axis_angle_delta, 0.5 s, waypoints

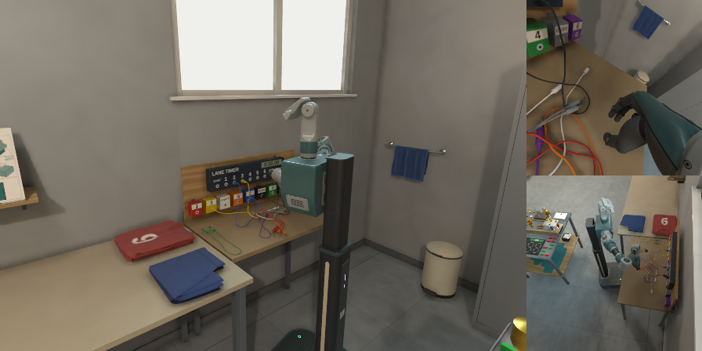R 356 -317 916, 16 -4 -99, -24 -97 0, 29, tips 15 25 124, 24 68 125, 6 68 125, -10 40 66, -22 39 60. Base. Camera -601 1145 1556, 59 -76 -26, -79 -61 0

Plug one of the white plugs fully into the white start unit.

position: -0.2 -0.2 -0.5; rotation: -0.32 0.57 0.76 0.7; gripper: 2.8; thumb: 0.0 0.2 0.0; index: 0.0 -0.1 0.0; middle: 0.0 -0.2 0.0; ring: 0.0 0.0 -0.1; little: 0.0 0.0 0.0
base: 0.0 0.0 0.0
